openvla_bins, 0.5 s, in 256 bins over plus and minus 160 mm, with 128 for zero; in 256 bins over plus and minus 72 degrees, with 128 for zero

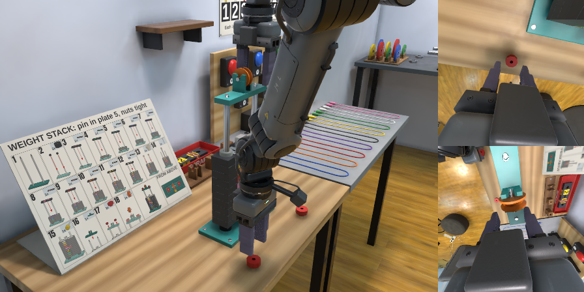R 82 -156 875, -1 92 40, -81 -24 54, 54. L 73 204 817, 0 92 40, 59 -32 74, 44. Base. Camera 577, 0 -92 -40

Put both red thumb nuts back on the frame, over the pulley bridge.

193 167 143 128 120 125 137 128 128 128 128 128 128 119 128 128 128
